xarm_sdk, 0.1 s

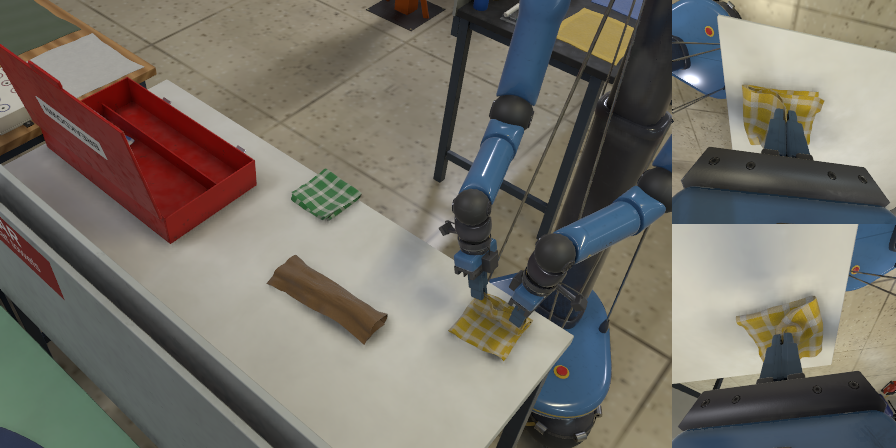R 503 -6 78, 3 30 -95, -100 0 -3, 3. L 504 97 80, 3 -10 -99, 100 0 3, 5. Base. Camera 1457 400 1305, -52 -46 -72, -68 74 3
right.set_servo_cartesian([503.1, -6.3, 78.5, -178.2, 17.3, -89.5])
right.set_gripper_position(28)
left.set_servo_cartesian([504.1, 96.6, 79.9, 178.4, 5.7, 90.0])
left.set_gripper_position(48)
base.move(0.0, 0.0, 0.0)

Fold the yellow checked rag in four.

right.set_servo_cartesian([517.1, -6.3, 68.2, -181.4, 17.3, -90.4])
right.set_gripper_position(46)
left.set_servo_cartesian([516.1, 96.9, 69.5, 181.5, 5.8, 90.3])
left.set_gripper_position(39)
